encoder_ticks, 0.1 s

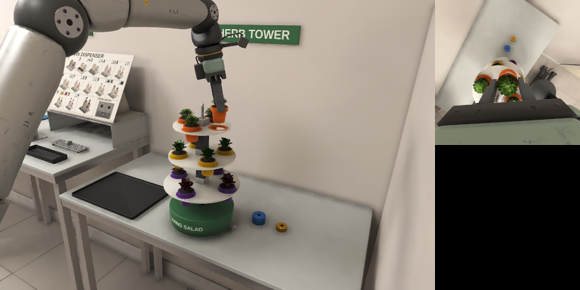R joints 2 28 -6 63 -6 81 -133, 639 -90 375, 12 -17 -98, -80 -60 0, 45. Torso joints 436. Base. Camera -58 -470 560, 82 45 -35, 49 -87 2
2068,2370,1979,2765,1982,2964,531,45,436,0,0,2048

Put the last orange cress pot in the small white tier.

2066,2369,1980,2784,1981,2948,534,40,436,0,0,2048
